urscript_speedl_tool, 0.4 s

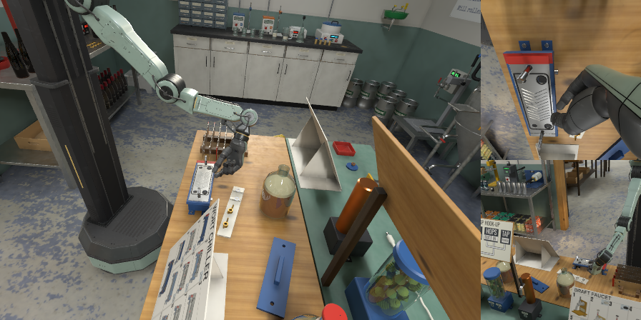R -35 664 778, -58 28 -76, 26 95 15, 1, tips 22 45 148, 21 74 150, 8 54 75, -14 52 67. Base. Camera 757, 6 61 79, 100 -9 0

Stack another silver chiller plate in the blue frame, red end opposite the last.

speedl(in_tool([0.017, 0.003, -0.107, -0.30, -0.02, 0.47]), a=5)
rq_move(247)
set_thumb([-0.005, -0.008, 0.001])
set_index([0.001, -0.003, 0.000])
set_middle([0.000, -0.003, 0.023])
set_ring([0.000, -0.005, 0.021])
set_base([0.000, 0.000, 0.000])
